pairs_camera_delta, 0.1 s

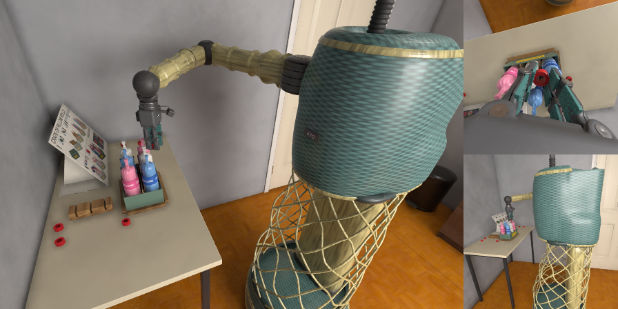R -302 -44 934, -5 85 53, -8 52 -85, 25. Base. Camera 737, 5 -84 -54

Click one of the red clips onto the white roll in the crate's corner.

position x=-23 y=-14 z=+3 rotation rx=-0.5 ry=+7.6 rz=+4.8 grip=-10 | base forward=+0 left=+0 turn_left=+0.0
